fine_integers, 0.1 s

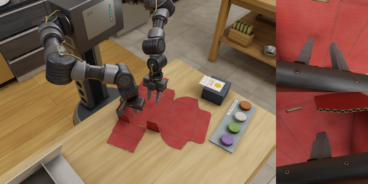R 559 -203 40, -5 26 -96, -96 -29 -3, 0. L 581 -95 48, 8 -21 -97, 98 21 3, 36. Base. Camera 1062 -726 938, -47 50 -73, 76 65 -3
55869,-20324,4042,-23715,17448,2902,0,58080,-9486,4819,18528,22793,-1730,3585,0,0,0

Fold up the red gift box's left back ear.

55136,-20413,4061,-23936,17557,3182,29,57977,-6021,5619,21856,20428,27,3585,-7,0,5
